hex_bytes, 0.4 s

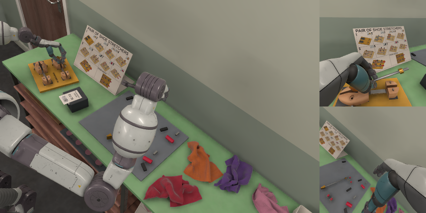R 82 845 761, 0 100 0, 46 0 89, 119, tips 21 -14 152, 30 130 154, 6 130 155. L -510 1197 1419, 40 86 -32, -73 9 -67, 2, tips 21 -46 153, 33 -67 154, 9 -71 152. Base. Camera 1303, 9 74 67, 99 -13 0

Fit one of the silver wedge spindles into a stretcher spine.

80080080080080080000080080080080080080080080080079180085182077E824FFF800800800800800800800800800800800800
